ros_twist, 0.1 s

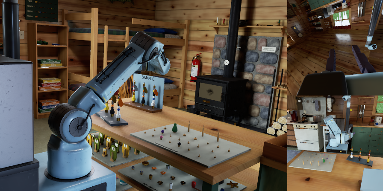R 479 266 299, -86 51 0, -51 -86 0, 40. Base. Camera -426 -871 432, 67 72 -19, 74 -67 6

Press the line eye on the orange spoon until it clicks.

finished: true
